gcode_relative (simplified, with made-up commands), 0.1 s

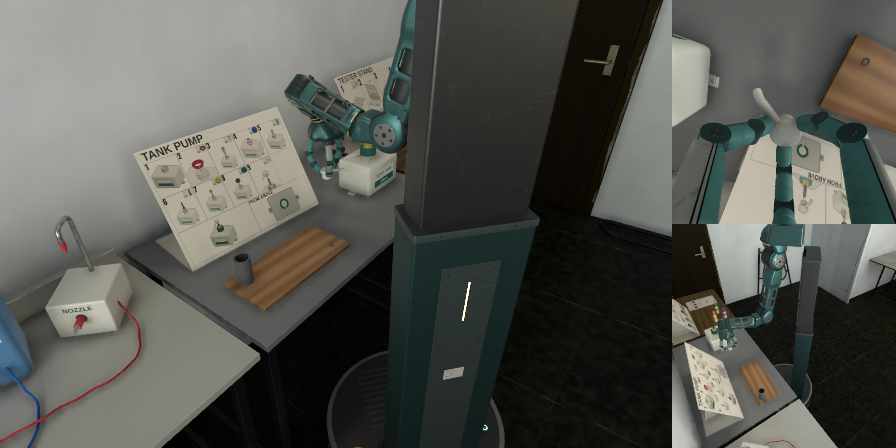R 362 173 158, 0 1 -100, -49 87 0, 28, tips 0 -21 152, 21 12 152, -20 11 152. Base. Camera -737 350 692, 83 -15 -54, -20 -98 -3

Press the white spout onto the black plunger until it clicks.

G91 G1 X16.0 Y-15.6 Z6.6 A0.2 B0.1 C-2.6 S13.8
